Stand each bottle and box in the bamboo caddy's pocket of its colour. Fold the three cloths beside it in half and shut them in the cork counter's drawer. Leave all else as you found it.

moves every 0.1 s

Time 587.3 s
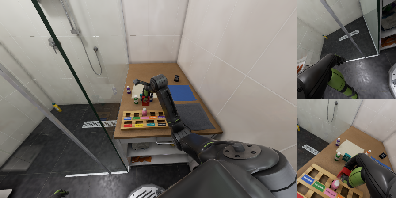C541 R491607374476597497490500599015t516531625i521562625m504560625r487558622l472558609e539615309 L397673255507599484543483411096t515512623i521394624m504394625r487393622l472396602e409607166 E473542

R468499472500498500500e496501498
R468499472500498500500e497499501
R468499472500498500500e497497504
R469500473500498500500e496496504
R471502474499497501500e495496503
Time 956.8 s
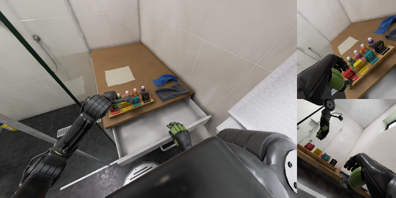C550 R527634312461547580480412542033t515523624i521571625m504571625r488572621l473573610e592595215 L455609336500599517522517404033t515478624i521429625m504429625r488428622l473426609e408604262 E475550

R479490539493499496500 L499500502499500499500
R480489539493498497500 L499500502499500498500
R480487539493498497500 L499500502
R479482538491498495500 L499500502499500499500
R478477536490498493500 L498500502499500499500
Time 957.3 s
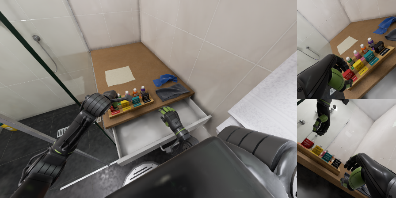C550 R517628333463561570472421554033t515523624i521571625m504571625r488572621l473573610e579611222 L455610337502599516522515404033t515478624i521429625m504429625r488428622l473426609e408604262 E475550

R477475534489498493500e445539528 L498499502500500499500
R477475533488498493500e457536547 L499499502500500499500
R479475532487498493500e476528566 L500500502
R479475532487497493500e492519581 L500500502499500499500
R479479531487498492500e494509586 L500500502499500498500
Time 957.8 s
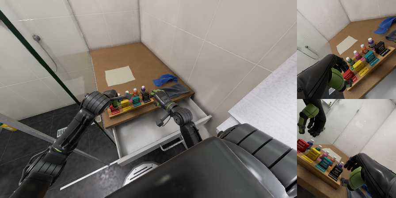C550 R505615351469579552460439568033t515523624i521571625m504571625r488572621l473573610e562628251 L454610338504599515522513403033t515478624i521429625m504429625r488428622l473426609e409604262 E475550

R479485529487498491500 L500499502
R478490526487498491500 L499499501
R477493524487498491500 L499499500500500499500
R476495523486498490500 L499500500
R476496523486498490500 L500500501499500499500
